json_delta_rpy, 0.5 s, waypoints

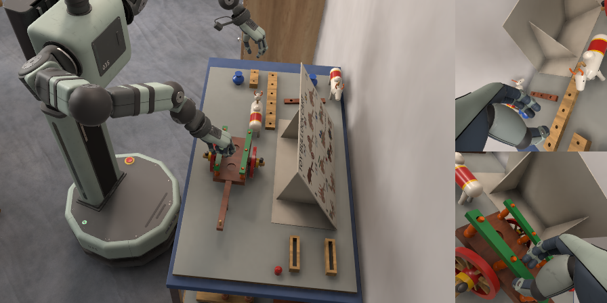R 525 -85 139, 1 0 -100, 95 30 1, 24, tips 13 21 105, 20 57 105, 6 58 105, -8 34 53. L 466 333 184, 8 0 -100, -99 8 -8, 22, tips 12 -22 104, 20 -57 106, 5 -57 105, -8 -34 56. Base. Camera 859 -834 1171, -24 58 -78, 92 40 2

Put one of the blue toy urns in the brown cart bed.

{"right": {"position": {"x": -2.0, "y": -9.8, "z": 19.2}, "thumb": {"thumb_x": 0.0, "thumb_y": 0.4, "thumb_z": 0.0}, "index": {"index_x": 0.0, "index_y": 0.2, "index_z": 0.0}, "middle": {"middle_x": 0.0, "middle_y": 0.4, "middle_z": -0.2}, "ring": {"ring_x": 0.0, "ring_y": -0.1, "ring_z": 1.7}}, "left": {"position": {"x": -12.4, "y": 1.0, "z": -18.9}, "rotation": {"roll": 0.0, "pitch": 1.2, "yaw": -4.5}, "grip": 0.30, "thumb": {"thumb_x": 0.0, "thumb_y": 0.8, "thumb_z": 0.0}, "index": {"index_x": 0.0, "index_y": -2.0, "index_z": 0.0}, "middle": {"middle_x": 0.0, "middle_y": -2.0, "middle_z": 0.0}, "ring": {"ring_x": 0.0, "ring_y": 0.0, "ring_z": 0.1}}, "base": {"forward": 0.0, "left": -0.1, "turn_left": 0.0}}
